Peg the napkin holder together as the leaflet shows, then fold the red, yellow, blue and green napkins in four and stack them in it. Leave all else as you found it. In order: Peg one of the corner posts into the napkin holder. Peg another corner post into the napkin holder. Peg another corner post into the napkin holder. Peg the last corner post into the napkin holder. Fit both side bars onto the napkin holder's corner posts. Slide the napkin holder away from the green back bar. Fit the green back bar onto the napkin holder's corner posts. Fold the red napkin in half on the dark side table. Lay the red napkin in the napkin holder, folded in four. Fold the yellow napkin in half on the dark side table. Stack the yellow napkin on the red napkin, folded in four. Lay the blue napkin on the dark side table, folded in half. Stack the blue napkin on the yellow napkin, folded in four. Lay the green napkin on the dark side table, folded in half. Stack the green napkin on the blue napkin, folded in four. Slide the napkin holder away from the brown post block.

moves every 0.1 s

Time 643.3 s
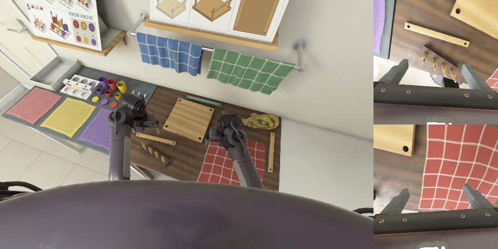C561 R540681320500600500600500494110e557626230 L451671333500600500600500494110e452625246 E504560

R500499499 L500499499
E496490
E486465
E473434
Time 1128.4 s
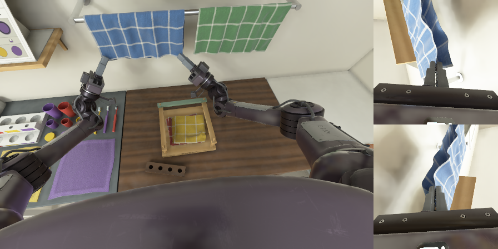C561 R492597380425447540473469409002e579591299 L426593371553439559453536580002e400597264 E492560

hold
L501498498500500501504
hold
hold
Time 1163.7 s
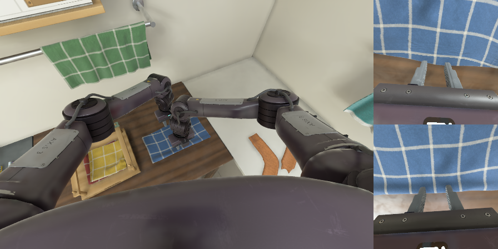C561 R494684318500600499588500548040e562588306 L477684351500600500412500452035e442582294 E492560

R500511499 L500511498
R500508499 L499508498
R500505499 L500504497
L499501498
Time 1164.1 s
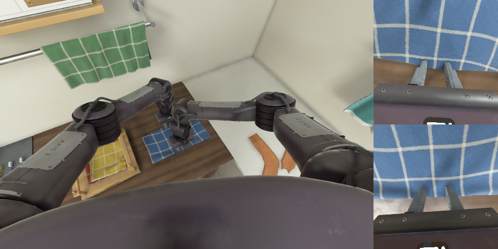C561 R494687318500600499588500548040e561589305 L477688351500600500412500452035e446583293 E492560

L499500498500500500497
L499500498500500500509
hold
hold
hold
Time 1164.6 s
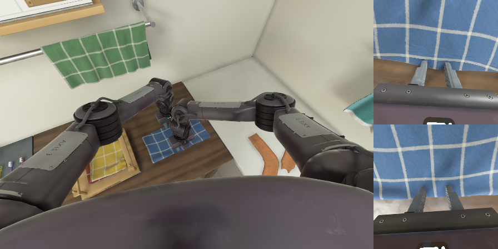C561 R494688319500600499588500548040e561589305 L477688351500600500412500452034e446583293 E492560

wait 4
R499499499
hold
hold
hold
R500500499
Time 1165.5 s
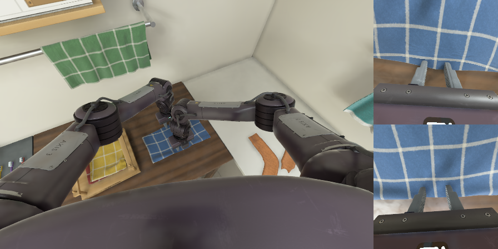C561 R494688319500600500588500548040e561589305 L477688351500600500412500452034e446583293 E492560

R500501499
R500502499 L499501497
R499503499 L499502497
hold
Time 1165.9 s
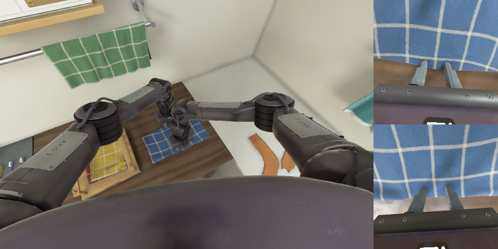C561 R494688319500600500588500548039e560590306 L477688352500600500412500452034e446584293 E492560

hold
R500502499
hold
R500502499500500500496 L499502498500500500496
hold
R500502499500500500496
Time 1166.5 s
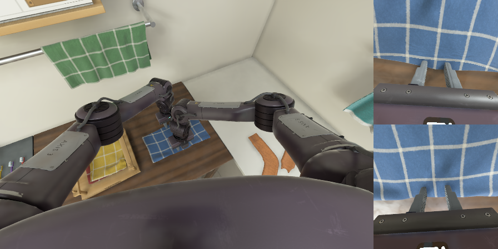C561 R494688319500600500588500548036e560589306 L477688352500600500412500452034e447584294 E492560

hold
hold
L499502497
R500502499500500500495 L499502497500500500497
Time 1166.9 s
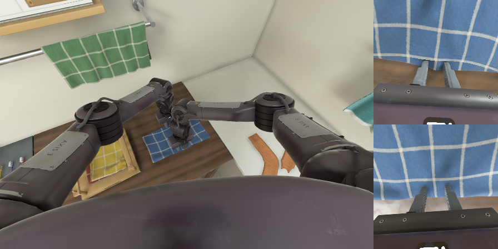C561 R494688319500600500588500548036e560589306 L477688352500600500412500452030e447584293 E492560

hold
hold
L499501497
hold
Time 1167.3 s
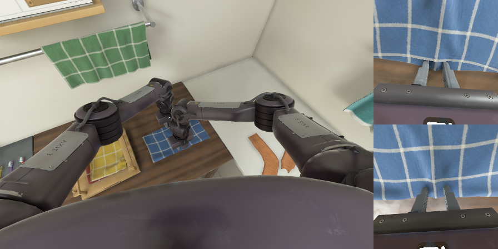C561 R494688319500600500588500548031e560589305 L477688351500600500412500452027e447584293 E492560

L499502497
R501502499500500500496 L499502497500500500497
hold
hold
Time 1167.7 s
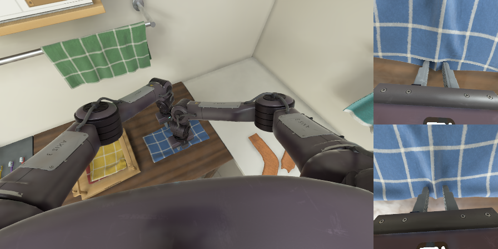C561 R494688319500600500588500548027e560589305 L477688352500600500412500452024e447584293 E492560

hold
hold
hold
R501503499500500500496 L499502497500500500496
hold
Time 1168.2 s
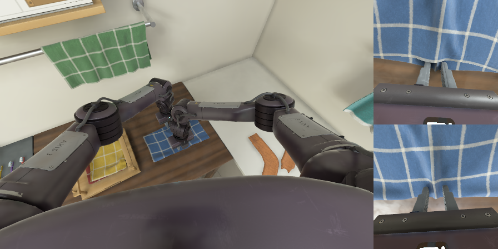C561 R494688319500600500588500548027e561589306 L477688352500600500412500452021e447584293 E492560

R501502499
hold
hold
hold
R501502499500500500496 L500502497500500500497
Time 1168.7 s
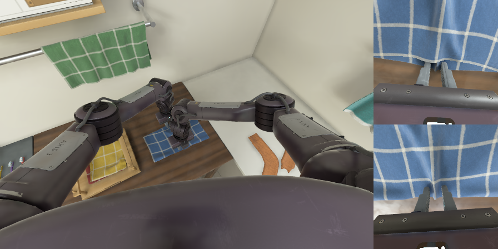C561 R494688319500600500588500548023e561589305 L477688352500600500412500452021e447584293 E492560

hold
hold
hold
hold
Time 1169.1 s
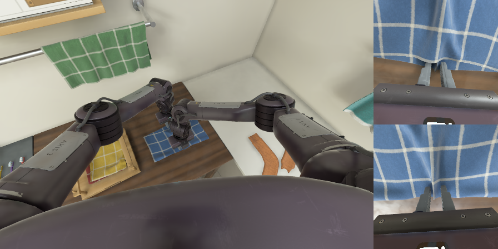C561 R494688319500600500588500548019e561589305 L477688352500600500412500452018e447584293 E492560

L499502497
R500502498500500500496 L499502497500500500497
hold
hold
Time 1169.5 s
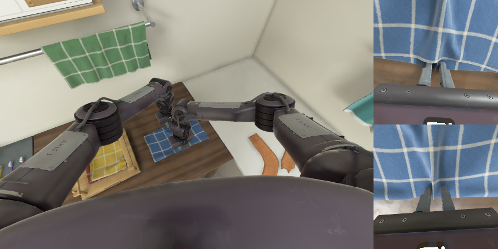C561 R494688319500600500588500548016e561590305 L477688352500600500412500452015e447584293 E492560

R501503499
R501503499500500499495 L499503497500500500496
L499502497
R500502498
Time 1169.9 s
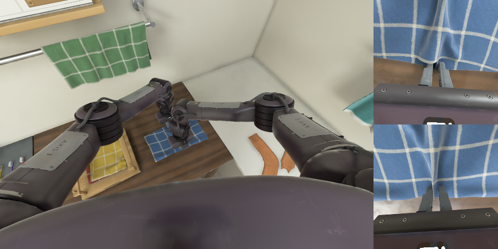C561 R494688319500600500588500548012e560590306 L477688352500600500412500452011e447584293 E492560

hold
R501502499499500500496 L499502497500500500496
hold
R500503499500500500497 L499502497500500500497
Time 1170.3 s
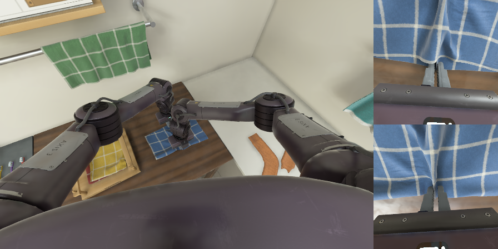C561 R494688319500600500588500548008e560589306 L477688352500600500412500452005e447584293 E492560

hold
hold
R501502499500500500497 L499503497
hold
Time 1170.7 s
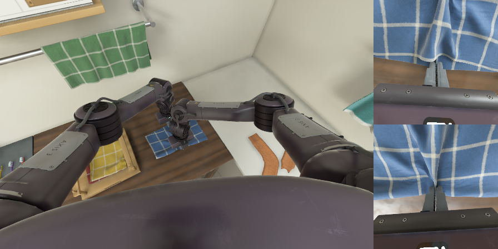C561 R494688319500600500588500548002e560590306 L477688352500600500412500452002e447584293 E492560

L499502497500500500504
R501502499500501500504
hold
R501503499500500500500
hold
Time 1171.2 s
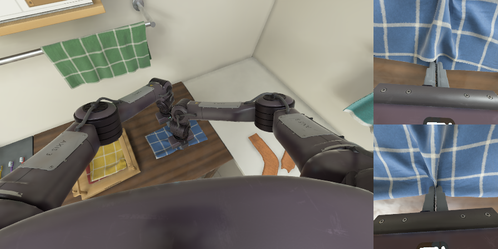C561 R494688319500600500588500548003e561590305 L477688352500600500412500452002e446584293 E492560

hold
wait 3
R501500499 L499499497
R501496499 L499496497
R500492499 L499491498
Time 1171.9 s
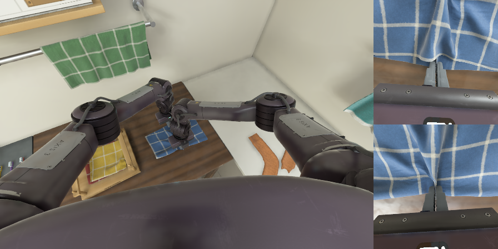C561 R494687319500600500588500548003e561589305 L477688351500600500412500452002e445583293 E492560

R500487499 L499486497
R501486498 L500484496
R501487498 L499486497
R500490499 L500489497
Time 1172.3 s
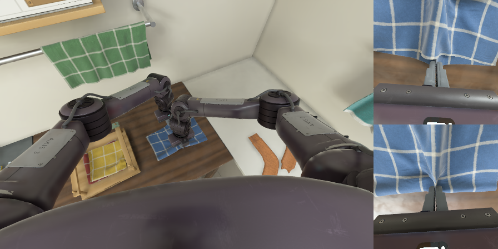C561 R494682319500600500588500548003e563588306 L476682351500600500412500452002e440581294 E492560

R500493500 L500493498
hold
hold
L500499498
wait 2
L499499498
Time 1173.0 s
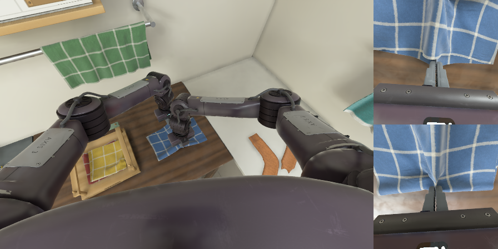C561 R494680319500600500588500548003e563587306 L477681350500600500412500452002e439580294 E492560

R500497498 L499497498
R500490498e497490501 L500490498e505491500
R500482499e497481501 L500481498e506482500
R500477499e497477501 L500476498e505478500
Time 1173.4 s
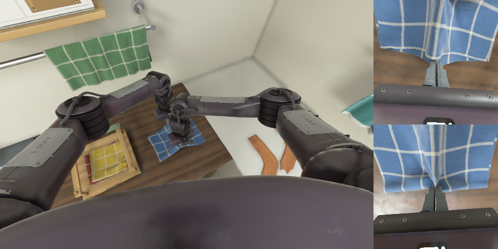C561 R494680319500600500588500548003e563587306 L477680350500600500412500452002e439580294 E492560

R500476498e498478501 L499476497e504478501
R500477499e498479500 L499478498e505479501
R500484500e497483499 L499483498e507482500
R500493499e497491500 L500492498
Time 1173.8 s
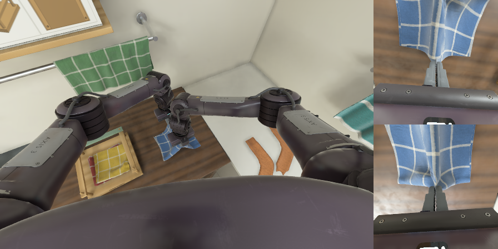C561 R494680319500600500588500548003e563587306 L477680350500600500412500452002e439580294 E492560

hold
hold
R500498500
hold
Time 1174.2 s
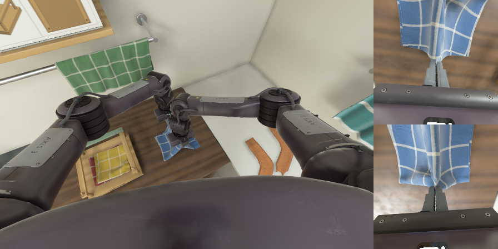C561 R494680319500600500588500548003e563586306 L477680350500600500412500452002e439580294 E492560

hold
R500496499 L499495498
R501491499500500499500 L499490498
R501484499501499499500 L499484498500499499500
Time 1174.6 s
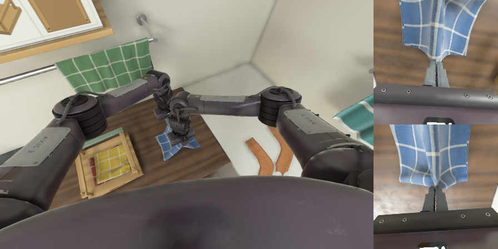C561 R494678319501600500588499548003e563586307 L476678350500600500412500452002e437579294 E492560

R500479499501499499500e497484508 L499478498501498499500
R500476499501499498500e495477511 L499475498501499499500
R500475499e495475511 L499475498500499498500
R500475499500499498500e496476510 L499475498500499498500
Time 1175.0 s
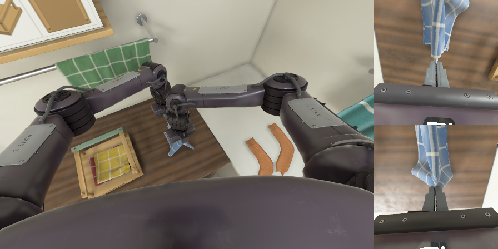C561 R495668319502600502587497549003e562577311 L476667350503600501413503450002e431576295 E492560

R501475500e495475509 L499475498501499499500
R501476501501498499500e495474508 L499476497501498499500
R502476502502497498500e495474507 L497476497501497498500e488486501
R502479503502494498500e494475506 L496479495502495498500e484486499
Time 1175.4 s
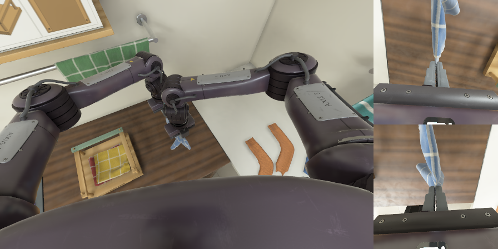C561 R495657320505600504585494553003e561566314 L475657350505600504415506447002e424571295 E492560

R502483504503491497500e493474505 L496482495503491497500e483490497
R503485504504489497500e491474504 L496485495504488497500e482491496
R503486505504488497500e492474503 L496486495504488497500e483494495
R504486506504487497500e492474502 L496487494504488497500e483498493
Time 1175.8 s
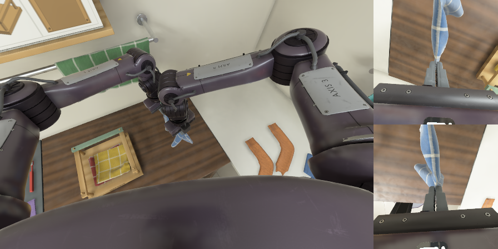C561 R496651322508599510574487566003e558554316 L474651348508599511426513434002e416567293 E492560

R504486506505487497500e492473500 L495486494504487497500e483495493
R504486506505488497500e493477500 L495486493504487497500e483490494
R503486506504488497500 L495486494504488497500e485491494
R504486507504488497500e497484499 L495486494504488497500e486495493
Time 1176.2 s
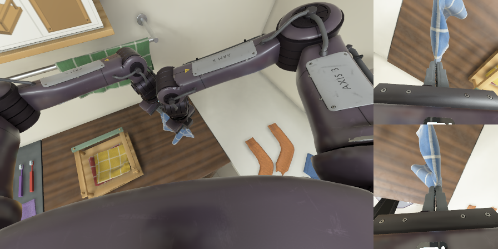C561 R498645326510598518559479578002e556544316 L471645346510598519441521422002e407564290 E492560

R504486507504488497500e496480498 L495486494504488497500
R504486506504488497500e496480497 L494486494504488497500
R504486506505488497500e498484497 L494486494504488497500
R503485506505488497500e500486497 L495485494504488497500
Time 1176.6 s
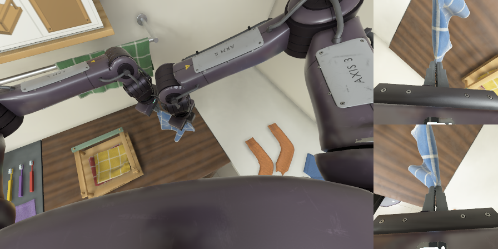C561 R499639329510596527543471586002e555536315 L468639343510596527458529414002e401563285 E492560

R503485506504487497500 L495485494504488497500
R504486506504488496500 L495487494504488497500
R504486507504488497500 L494486494504488497500e492494494
R503489505504490498500 L495488495504490498500e493490496
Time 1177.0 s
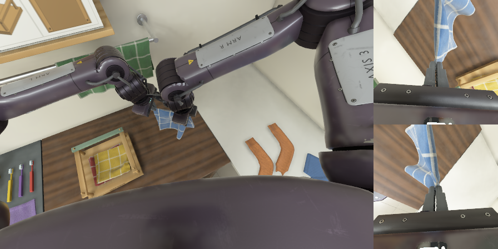C561 R500634332509594533527465590002e556530313 L466634342509594533473535410002e396562282 E492560

R502492503503493498500 L497492496503493499500e498491499
R502495501501496499500 L499496497501496499500e500496500
L500498498e500499500
R501499500 Le502500501
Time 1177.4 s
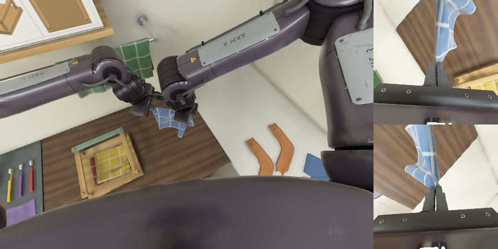C561 R501632333508593536520463591002e557528313 L465631341508593536480537409002e395559281 E492560

hold
hold
hold
hold
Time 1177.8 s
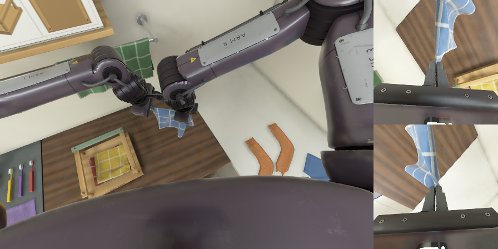C561 R501632333508593536520463591002e557528313 L465631341508593536480537409002e395559281 E492560

R501499498 L501499498
hold
hold
L501499499
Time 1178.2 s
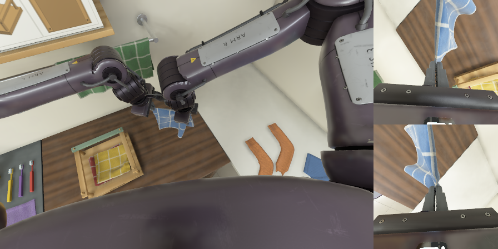C561 R501631333508593536520463591002e557528313 L465631341508593536480537409002e395559281 E492560

B500500503
B501500511
B501501523
B501501536
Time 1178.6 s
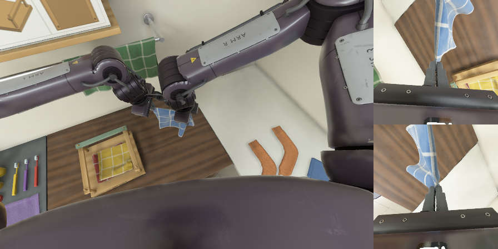C561 R500632333508593536520463591002e558528312 L465631341508593536480537409002e395559283 E492560

B502501547
B502501557
B502502564
B503502570
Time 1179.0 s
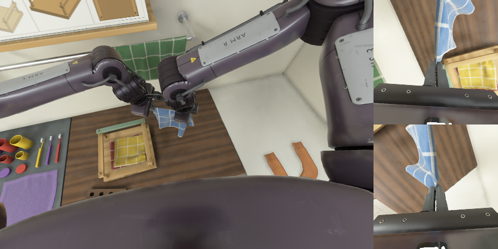C561 R501632333508593536520463591002e557528313 L465631340508593536480537409002e394559281 E492560

B503502574
B503502575
B503503574
B503502572
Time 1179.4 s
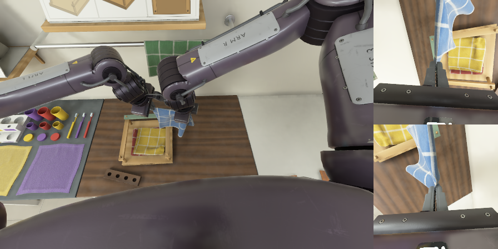C561 R501631333508593536520463591002e557528313 L465631340508593536480537409002e395559281 E492560

B502502568
B502502561
B502502552
B502501542
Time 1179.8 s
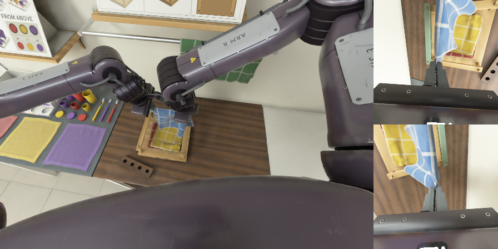C561 R501631333508593536520463591002e559528312 L465631341509593536480537409002e396559283 E492560

B501501531
B501500519
hold
hold
